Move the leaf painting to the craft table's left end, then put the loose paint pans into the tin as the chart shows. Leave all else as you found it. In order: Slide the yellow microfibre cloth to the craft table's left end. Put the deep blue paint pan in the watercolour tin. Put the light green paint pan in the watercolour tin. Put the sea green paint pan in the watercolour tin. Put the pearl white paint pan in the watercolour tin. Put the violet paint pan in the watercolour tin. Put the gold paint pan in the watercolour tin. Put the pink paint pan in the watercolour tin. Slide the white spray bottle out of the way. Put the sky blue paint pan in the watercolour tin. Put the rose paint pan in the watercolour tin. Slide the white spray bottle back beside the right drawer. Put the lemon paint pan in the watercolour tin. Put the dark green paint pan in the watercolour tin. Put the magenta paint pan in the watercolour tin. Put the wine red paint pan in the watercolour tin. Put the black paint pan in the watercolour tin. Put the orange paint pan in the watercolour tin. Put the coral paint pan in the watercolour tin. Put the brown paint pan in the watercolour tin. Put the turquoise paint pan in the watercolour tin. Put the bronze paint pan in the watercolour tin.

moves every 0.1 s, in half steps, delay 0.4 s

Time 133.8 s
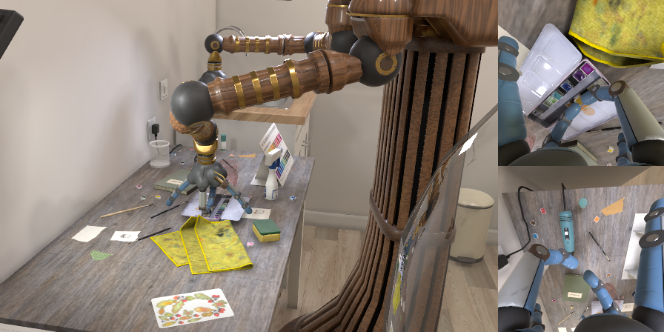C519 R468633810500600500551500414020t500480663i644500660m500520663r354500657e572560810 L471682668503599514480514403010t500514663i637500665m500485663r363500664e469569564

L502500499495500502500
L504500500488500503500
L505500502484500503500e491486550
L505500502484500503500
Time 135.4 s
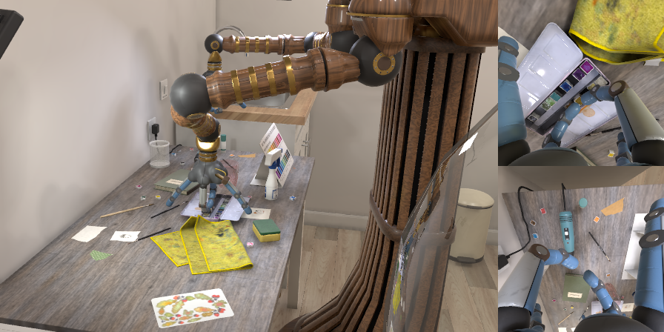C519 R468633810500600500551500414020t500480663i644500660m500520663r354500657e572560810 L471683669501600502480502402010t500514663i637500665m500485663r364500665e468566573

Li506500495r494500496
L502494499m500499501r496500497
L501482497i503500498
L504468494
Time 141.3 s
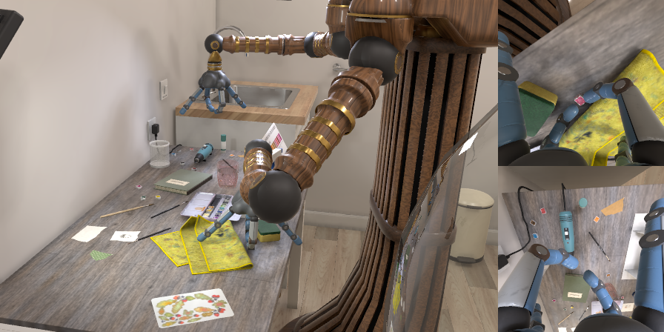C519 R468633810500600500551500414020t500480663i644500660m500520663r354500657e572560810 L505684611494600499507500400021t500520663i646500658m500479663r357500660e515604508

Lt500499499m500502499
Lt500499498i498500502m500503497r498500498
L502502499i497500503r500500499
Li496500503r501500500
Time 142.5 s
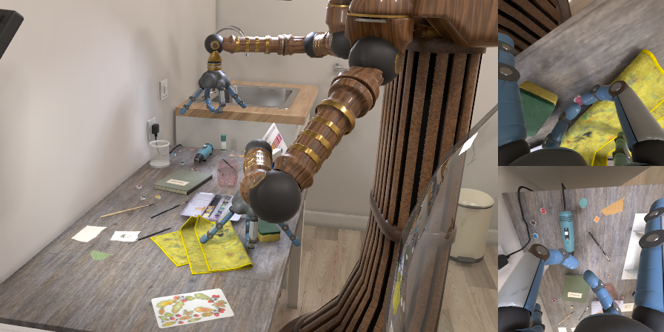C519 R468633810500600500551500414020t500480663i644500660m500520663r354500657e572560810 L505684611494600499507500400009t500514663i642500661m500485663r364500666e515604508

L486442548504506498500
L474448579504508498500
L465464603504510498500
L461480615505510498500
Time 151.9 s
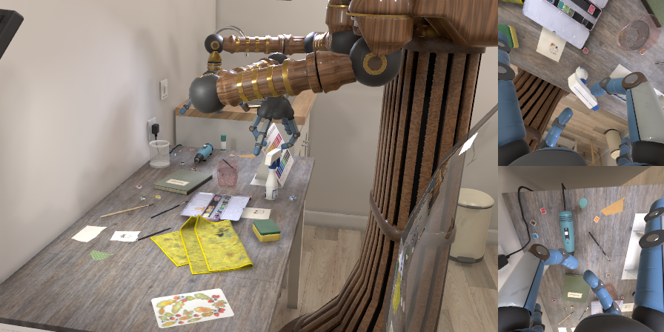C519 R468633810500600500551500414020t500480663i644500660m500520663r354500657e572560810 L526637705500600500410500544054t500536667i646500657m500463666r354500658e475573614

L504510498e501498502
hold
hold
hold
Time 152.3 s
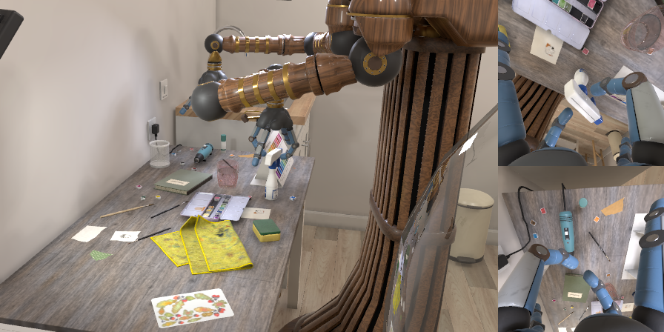C519 R468633810500600500551500414020t500480663i644500660m500520663r354500657e572560810 L525647705501600500411501546054t500537667i646500657m500463666r354500658e476578614

hold
Lt500499499m500502498
Lt500495496m500505497
Lm500505497
Lm500504498
Lm500504499
Lt500499500m500506500
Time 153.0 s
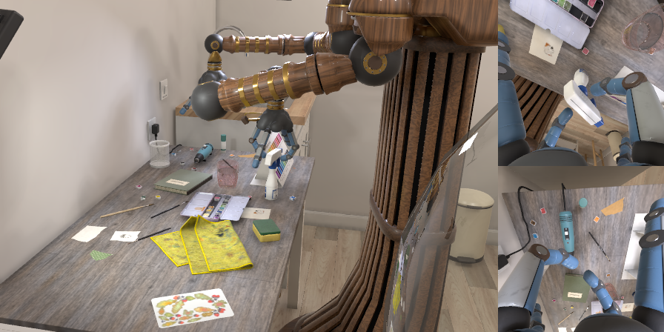C519 R468633810500600500551500414020t500480663i644500660m500520663r354500657e572559810 L526648705500600500411500546053t500536667i646500657m500464666r354500658e476578613

Lt500498500m500505500
Lm500505500
Lt500497500m500506500
Lt500494500m500505500
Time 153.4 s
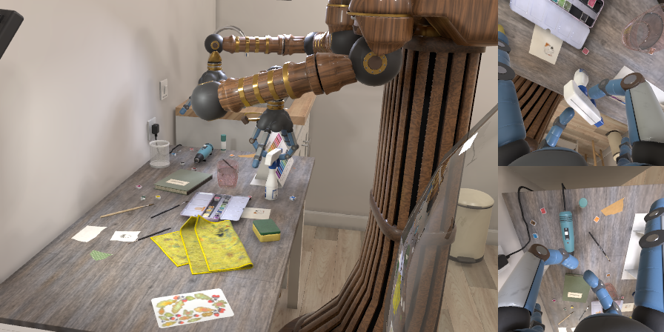C519 R468633810500600500551500414020t500480663i644500660m500520663r354500657e572559810 L526648705500600500411500546044t500532663i646500657m500469663r354500658e476578613

Lm500506500
Lt500495500m500506500
Lt500495500m500506500
Lt500495499m500506499
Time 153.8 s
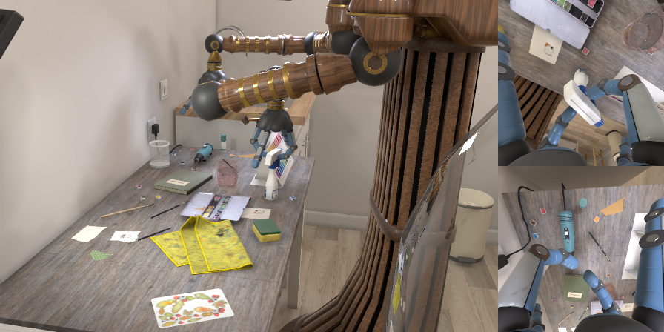C519 R468633810500600500551500414020t500480663i644500660m500520663r354500657e572559810 L526648705500600500411500546034t500529663i646500657m500476663r354500658e476578613

Lt500499499m500503498
Lt500498497i497500503m500506495r502500501
Lt500496496i492500506m500508493r506500505
Lt500495496m500508494r508500506
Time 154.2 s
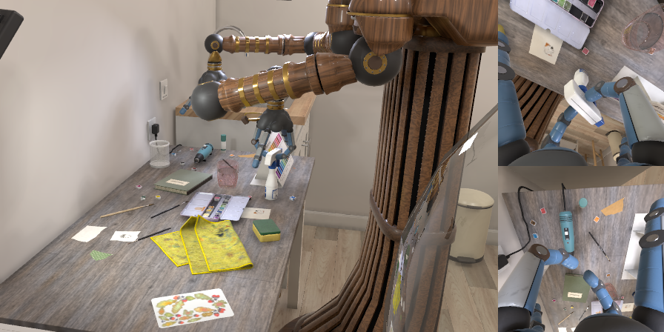C519 R468633810500600500551500414020t500480663i644500660m500520663r354500657e572559810 L526648705500600500411500546022t500523663i646500657m500482664r354500658e476578613

Lt500494497i492500506r508500506
Li492500506r508500506
Lt500495497i492500505r508500505
Li492500505m500508495r508500505
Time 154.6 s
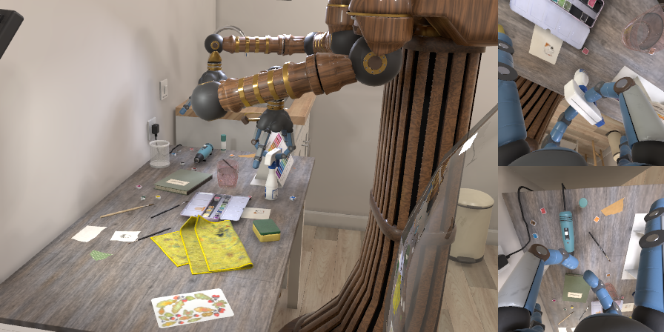C519 R468633810500600500551500414020t500480663i644500660m500520663r354500657e572560810 L526648705500600500411500546020t500522663i641500662m500483663r358500661e476578613

Li492500505r508500505
Li492500504r508500505
Li492500504r508500505
Li493500504r509500504
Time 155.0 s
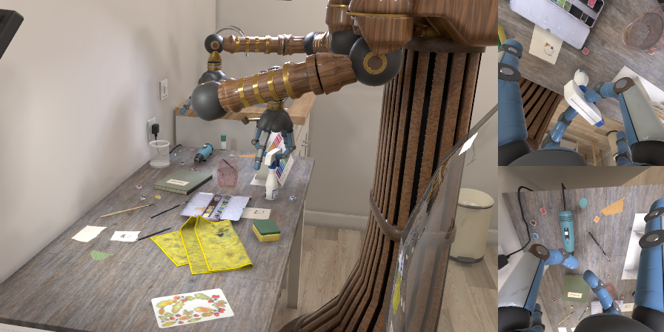C519 R468633810500600500551500414020t500480663i644500660m500520663r354500657e572559810 L526648705500600500411500546019t500522663i631500669m500483663r368500668e476578613

L501496497r508500504
Li495500503
hold
hold
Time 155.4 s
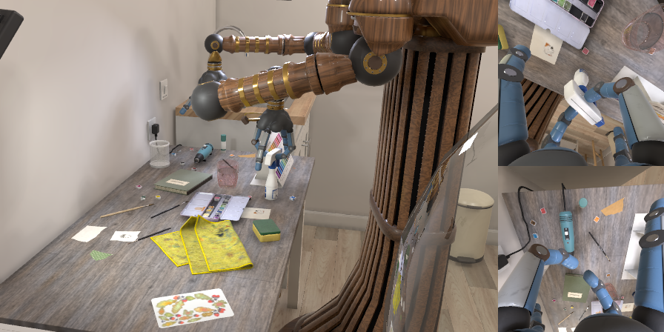C519 R468633810500600500551500414020t500480663i644500660m500520663r354500657e572559810 L526648705500600500411500546019t500522663i622500673m500483663r376500673e476578613

L502488499
L504480498
L504482494
L503488488
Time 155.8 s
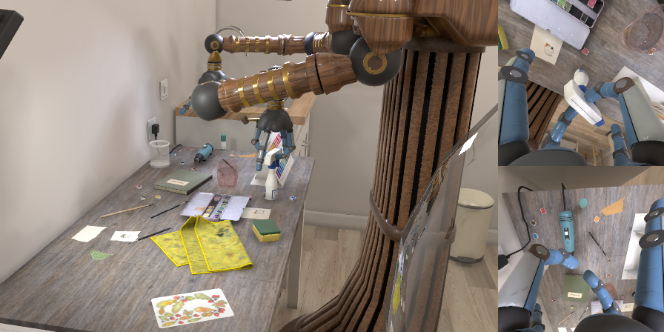C519 R468633810500600500551500414020t500480663i644500660m500520663r354500657e572559810 L525648705500600500411500546019t500522663i616500677m500483663r384500677e476578613

L504494479
L505496472
L507498462
L508498455
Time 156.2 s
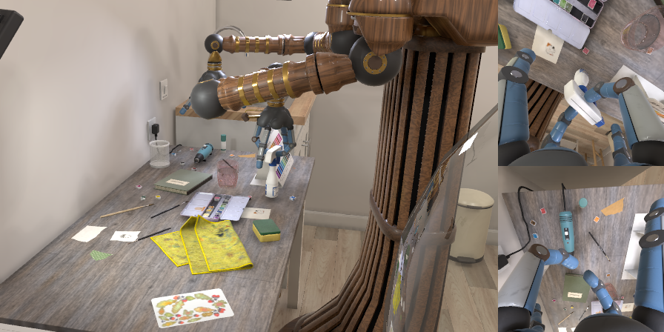C519 R468633810500600500551500414020t500480663i644500660m500520663r354500657e572559810 L526645705500600500411500546019t500522663i616500677m500483663r384500677e476577613

L510498448
L510496443
L510498439
L511498436e491500456
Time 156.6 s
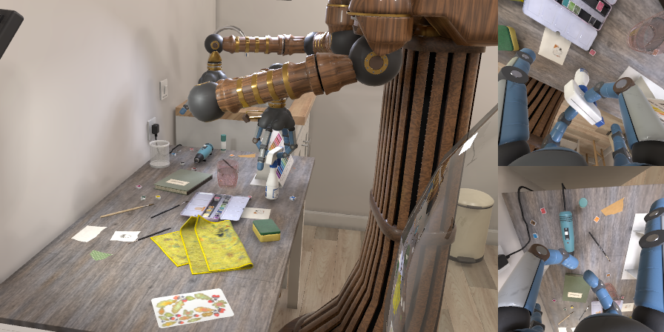C519 R468633810500600500551500414020t500480663i644500660m500520663r354500657e572559810 L526645699500600500411500546019t500522663i616500677m500483663r384500677e475577609

L511498436e491496456
L511496436
L512498438
L511498441
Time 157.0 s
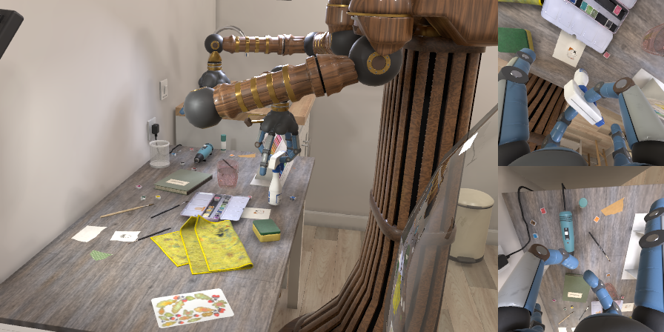C519 R468633810500600500551500414020t500480663i644500660m500520663r354500657e572559810 L528645687500600501411500546019t500522663i616500677m500483663r384500677e473579599

L509498446
L508498453
L507498462
L508498468
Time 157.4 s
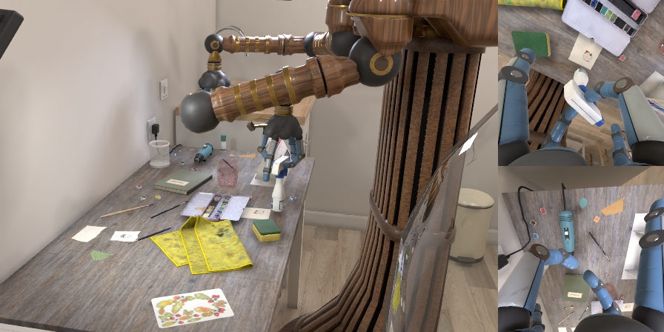C519 R468633810500600500551500414020t500480663i644500660m500520663r354500657e572560810 L530645672500600501411500546019t500522663i616500677m500483663r384500677e471579587

L506498478
L504498485
L503502492
L501506497
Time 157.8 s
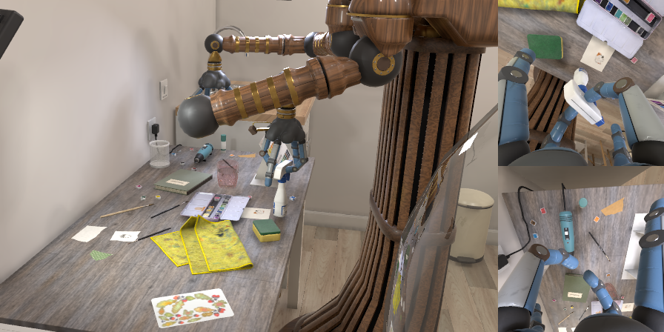C519 R468633810500600500551500414020t500480663i644500660m500520663r354500657e572560810 L532645663500600500411500546019t500522663i616500677m500483663r384500677e471580578

L501508497
L501506497
L502504499
L502502499
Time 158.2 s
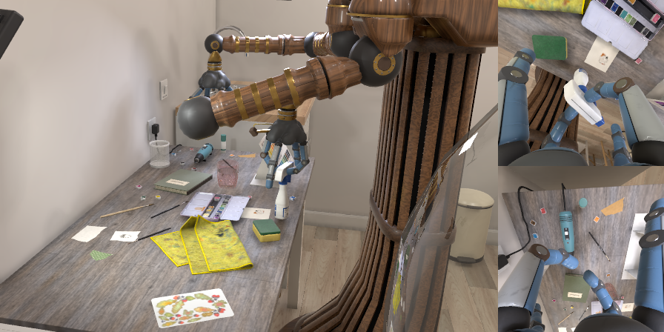C519 R468633810500600500551500414020t500480663i644500660m500520663r354500657e572560810 L532645660501600500411500546019t500522663i616500677m500483663r384500677e471580576

hold
hold
hold
L503500497t500498498m500504497
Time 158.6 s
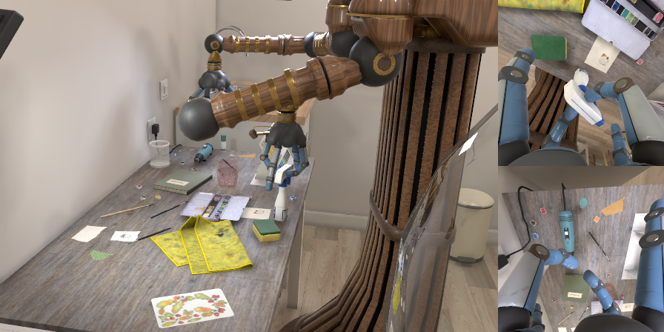C519 R468633810500600500551500414020t500480663i644500660m500520663r354500657e572560810 L532647660501600500411501546019t500522663i616500677m500483663r384500677e472581575

L503498497t500500499m500501500
Lt500501500m500499500
Lt500501500m500498500
Lt500502500m500498499
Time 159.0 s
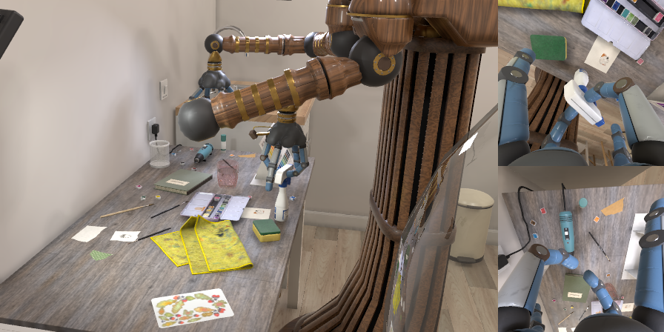C519 R468633810500600500551500414020t500480663i644500660m500520663r354500657e572560810 L532647660501600500411501546020t500522663i616500677m500483663r384500677e472581575

Lt500503499m500497499
Lt500508500i512500494m500490500r487500494
Li519500489m500490500r481500489
Lt500503500i520500488r482500489
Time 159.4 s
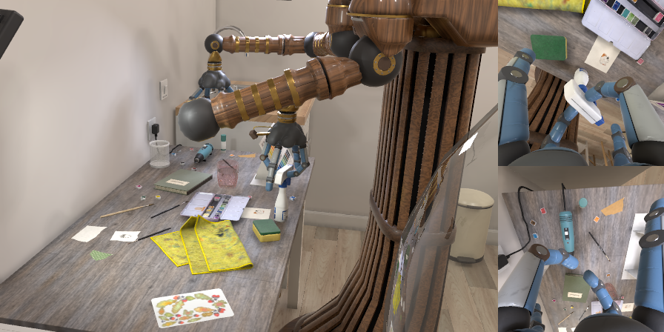C519 R468633810500600500551500414020t500480663i644500660m500520663r354500657e572560810 L532647660501600500411501546023t500524663i616500677m500481664r384500677e472581575

Lt500499500i516500489r486500490
L502494499i512500491r488500490
L502484499i508500493r491500493
L501470497r494500495
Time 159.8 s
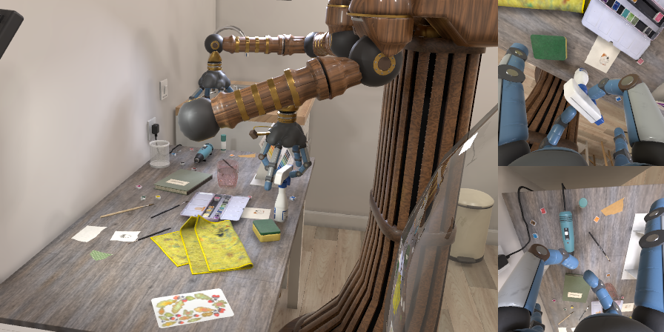C519 R468633810500600500551500414020t500480663i644500660m500520663r354500657e572560810 L532647660501600500411501546038t500531663i626500672m500474663r374500672e472581575

L503456497
L502450499r499500499
L502452499i501500499
L504464498
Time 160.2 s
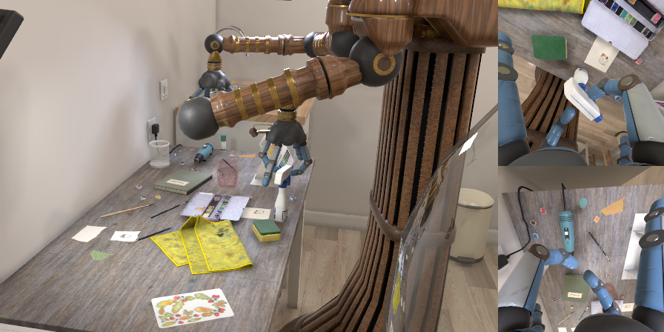C519 R468633810500600500551500414020t500480663i644500660m500520663r354500657e572560810 L532645660500600500411500546040t500530663i644500659m500470663r356500659e471581576

L503484497
hold
hold
hold
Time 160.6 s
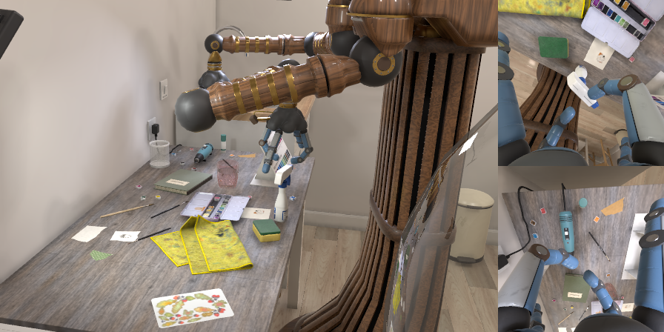C519 R468633810500600500551500414020t500480663i644500660m500520663r354500657e572560810 L532634660500600500411500546040t500530663i645500658m500470663r355500658e470576577

hold
hold
L502500499
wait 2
L510500528501488502500t500497500m500503500
L518500560501474502500t500495500m500505500e503500575
L520500570498456501500t500495500m500505500e497470587
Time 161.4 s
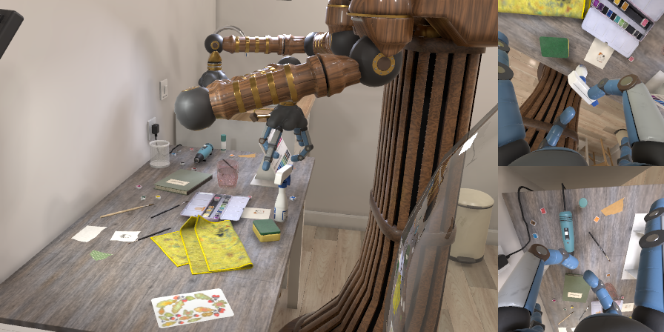C519 R468633810500600500551500414020t500480663i644500660m500520663r354500657e572560810 L532634660501600500411501546040t500530663i646500657m500470663r354500658e470575578

L520498565498440501500t500495500m500506500e500474579
L519498557500432500500t500495500m500506500e508502562
L515500550500432500500t500498499i499500502m500504498r501500501e514522553
L514500546500432500500t500498500i500500501m500502500r499500500e515518550
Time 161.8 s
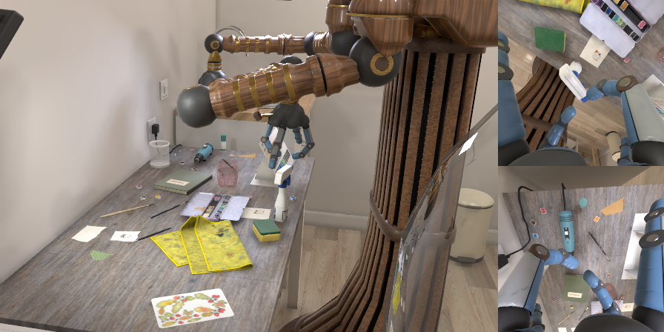C519 R468632810500600500551500414020t500480663i644500660m500520663r354500657e572560810 L534634668500600500406500533033t500526663i646500657m500473663r354500658e470575586

L515500548500432500500m500501500e507484551
L516502552500432500500e507480551
L515506554500432500500e515502548
L518516560500434500500i502500498
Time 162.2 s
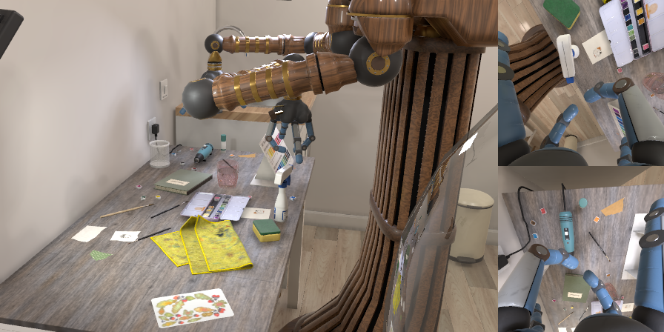C519 R468633810500600500551500414020t500480663i644500660m500520663r354500657e572560810 L537634680500600498401500488023t500521663i646500657m500479663r354500658e472574601

L517532563500438500500i502500498
L516568556502462499500
L512600543502488499500
L508616523i503500497e526552508
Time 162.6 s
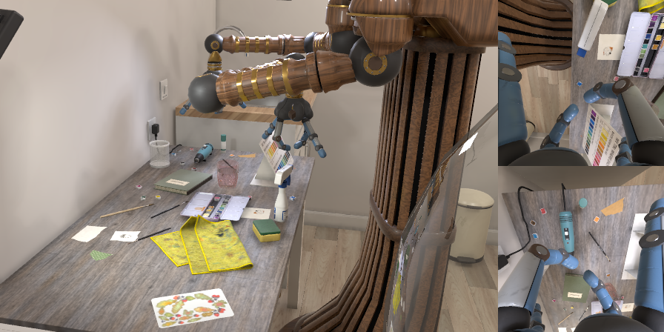C519 R468633810500600500551500414020t500480663i644500660m500520663r354500657e572560810 L541635694502600497425499434021t500520663i644500659m500480663r355500658e474573613

L505614507e520548496
L504598498e516542491
L501574497
L501540497503500501500
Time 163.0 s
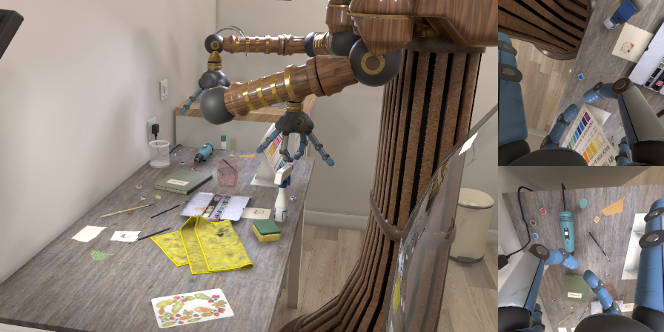C519 R468633810500600500551500414020t500480663i644500660m500520663r354500657e572560810 L544649704503600496443499418021t500520663i644500660m500480663r355500659e481583622

L501512497
hold
hold
hold
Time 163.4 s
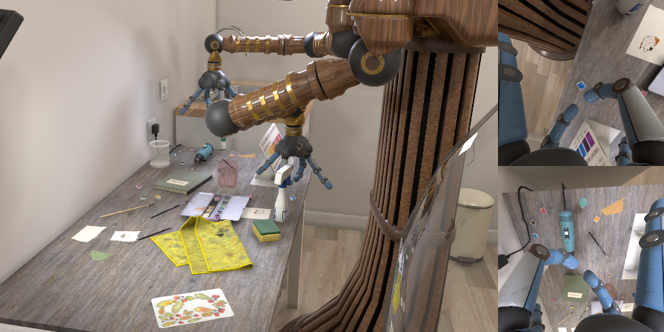C519 R468633810500600500551500414020t500480663i644500660m500520663r354500657e572560810 L544671706503600497442499418021t500520663i644500660m500480663r355500659e485592621

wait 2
L502516495500496500500
L504534489500492500500
L504542489501492502500
L503540492503494501500
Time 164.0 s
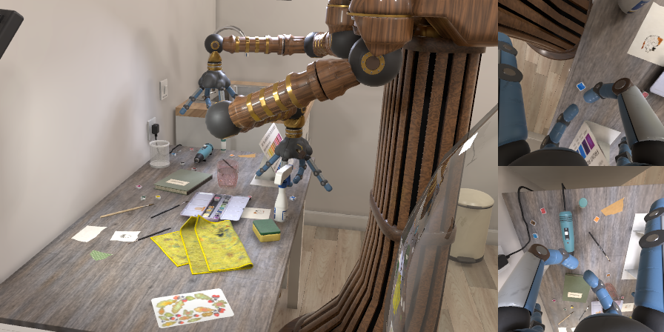C519 R468633810500600500551500414020t500480663i644500660m500520663r354500657e572560810 L544672706503600497442500418021t500520663i644500660m500480663r355500659e485593621

L502534495502496499500
L500524496500498500500
L501512497
hold
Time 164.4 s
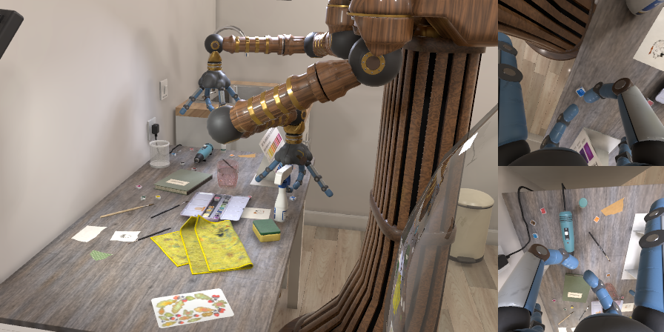C519 R468633810500600500551500414020t500480663i644500660m500520663r354500657e572560810 L544679704503600497446499416021t500520663i644500660m500480663r355500659e487596619

hold
hold
Lt500495500i502500498m500505500
hold
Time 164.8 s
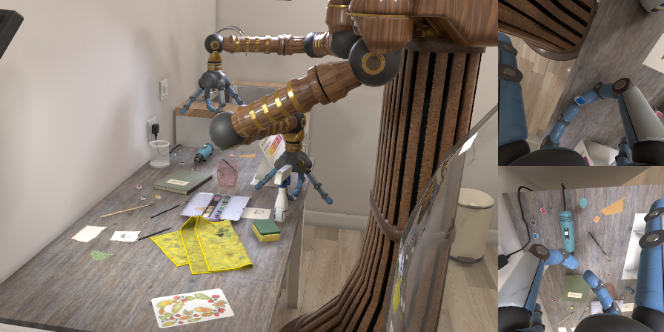C519 R468633810500600500551500414020t500480663i644500660m500520663r354500657e572560810 L544684704503600498448500415021t500520663i644500660m500480663r355500659e488600618

Lt500495500m500505500
Lt500495500i503500497m500506500
Lt500495500m500505500
Lt500499499m500502499
Lt500498498i502500498m500503497r501500501
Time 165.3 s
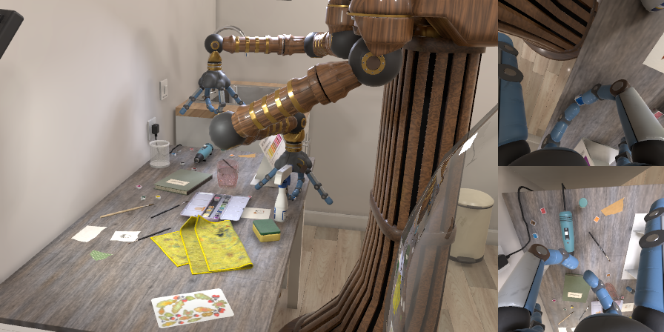C519 R468633810500600500551500414020t500480663i644500660m500520663r354500657e572560810 L544684704503600498448500415013t500516663i643500661m500484663r355500659e488600618

Li501500499r502500502
Lt500498498i500500499r503500502
Li501500499r503500502
hold
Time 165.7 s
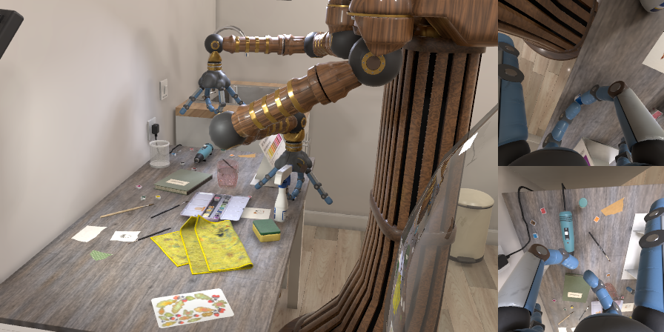C519 R468633810500600500551500414020t500480663i644500660m500520663r354500657e572560810 L544684704503600498448500415009t500514664i642500661m500486664r355500659e488599618

Li503500498r504500503
hold
L501492497
L501482497e493486505
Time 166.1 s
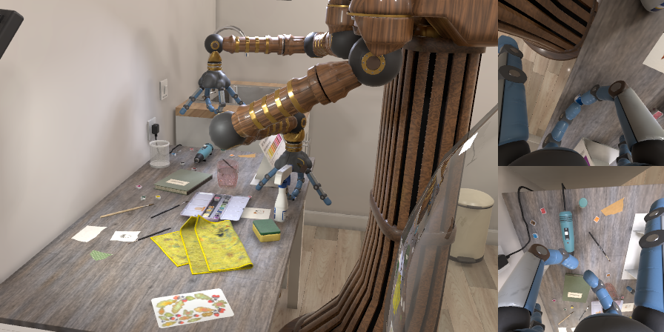C519 R468633810500600500551500414020t500480663i644500660m500520663r354500657e572560810 L544684704503600498448500415009t500514663i638500664m500486664r359500661e488599618

L502462499
L502442499500498500500
L502418499499496503500
L501396497499494503500e481452517
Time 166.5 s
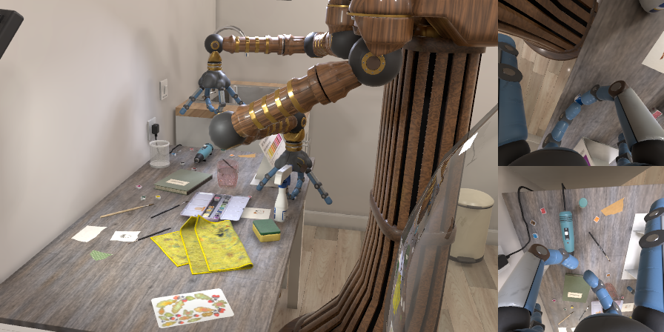C519 R468633810500600500551500414020t500480663i644500660m500520663r354500657e572560810 L544683704503600498448500415009t500514663i641500662m500486664r362500664e488599617

L483392501498494501500
L452406506496494502500
L422434511496492502500
L395468516497492503500e479466481
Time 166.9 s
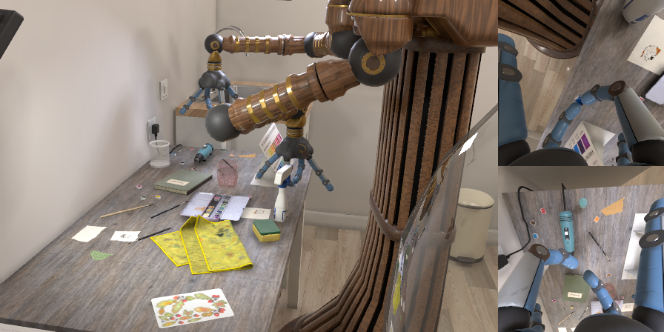C519 R468633810500600500551500414020t500480663i644500660m500520663r354500657e572560810 L545669704502600498449499414009t500514663i641500662m500486664r362500664e485594619

L383492517497492503500e483474481
L378498516497490503500e486478482
L380498511497490503500e487478486
L380498505498490505500e486476484
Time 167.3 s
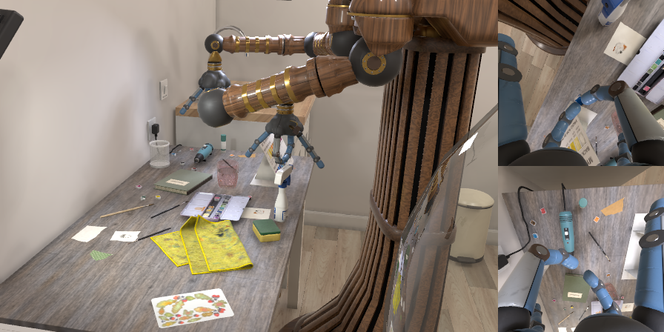C519 R468633810500600500551500414020t500480663i644500660m500520663r354500657e572560810 L534652705501600497454498411009t500514663i641500662m500486664r362500664e480584618

L394498477498490505500e485484465
L416498434498490505500e479492433
L434498400500490504500e478500405
L450498387500490504500e483504396
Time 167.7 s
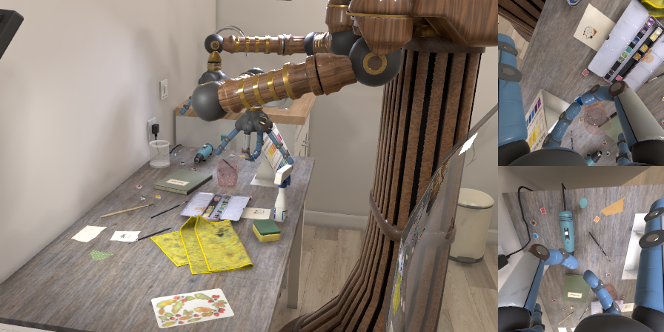C519 R468633810500600500551500414020t500480663i644500660m500520663r354500657e572560810 L504651709499600494461494408009t500514663i641500662m500486664r362500664e476578614

L457500383497490503500e487498396
L457502383495490502500e492496398
L460514393495490502500e500502406
L467542405496492502500e508514420
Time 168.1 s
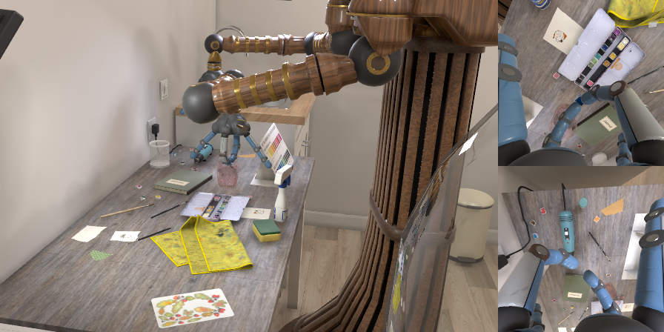C519 R468633810500600500551500414020t500480663i644500660m500520663r354500657e572560810 L486651694497600493468492405009t500514663i641500662m500486664r362500664e472576599

L476570432496494502500
L490588467496494502500
L500588491496496502500
L504572498499498503500
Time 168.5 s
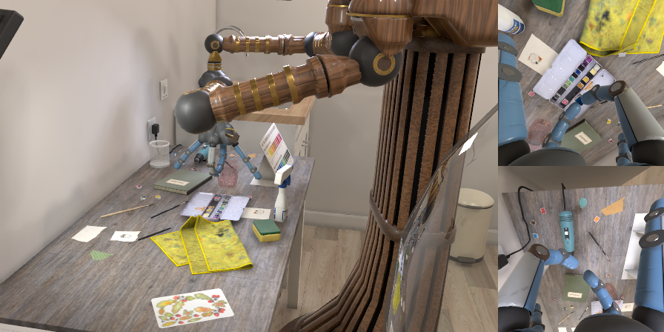C519 R468632810500600500551500414020t500480663i644500660m500520663r354500657e573560810 L476654670496599491475490404009t500514663i641500662m500486664r362500664e470576575

L502544499499498503500e506516508
L502516499
hold
L503500497
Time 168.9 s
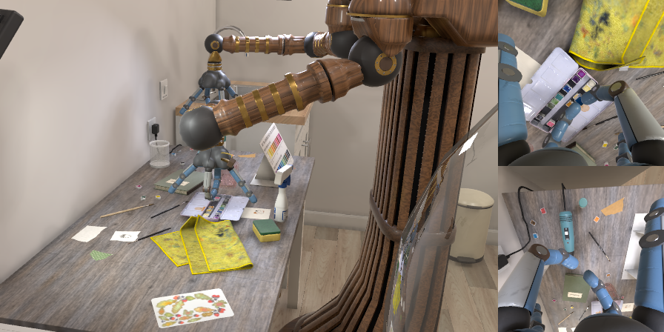C519 R468633810500600500551500414020t500480663i644500660m500520663r354500657e573560810 L474672663496599489479488403009t500514663i641500662m500486664r362500664e474585568

hold
hold
hold
hold
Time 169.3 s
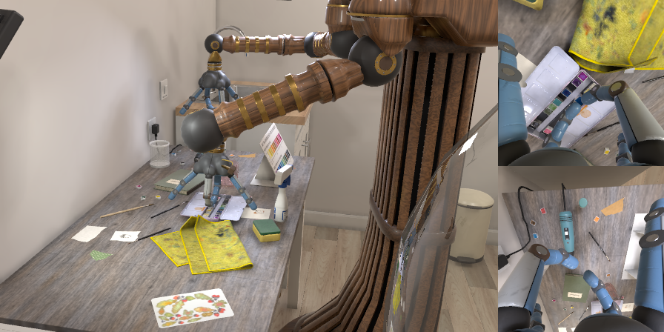C519 R468633810500600500551500414020t500480663i644500660m500520663r354500657e572560810 L474676663495599488480487403009t500514663i641500662m500486664r362500664e474587569

L521510497492500506500
L537522495484500509500
L530522498
L510514498496500502500
L502508499
L502504499
